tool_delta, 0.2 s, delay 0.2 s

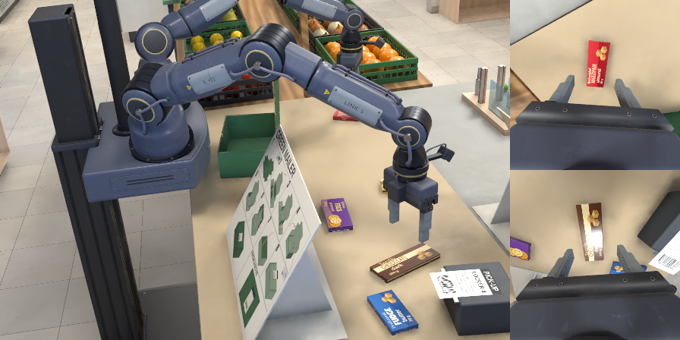R 254 755 1122, 0 100 0, 50 0 -86, 78. L 244 754 1924, 0 100 0, -34 0 -94, 72. Base. Camera 859, -4 47 88, 100 9 0

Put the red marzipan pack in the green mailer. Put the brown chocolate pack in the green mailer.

R501496526 L501503526 B500500500
